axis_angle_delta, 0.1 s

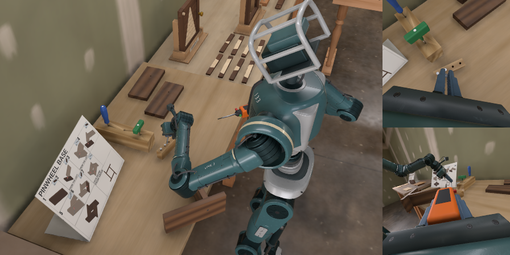R 212 -235 977, 72 69 -1, 69 -72 0, 42. L 506 3 940, 50 -26 -83, -72 -65 -23, 7. Base. Camera -88 1116 2240, 28 -65 -71, -92 -38 -2

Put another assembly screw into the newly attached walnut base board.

right position: 0.0 0.0 0.1; rotation: -0.07 -1.00 -0.06 0.2; gripper: 3.2
left position: -1.1 1.9 0.9; rotation: 0.88 -0.32 -0.35 10.0; gripper: 0.0
base: 0.0 0.0 0.0
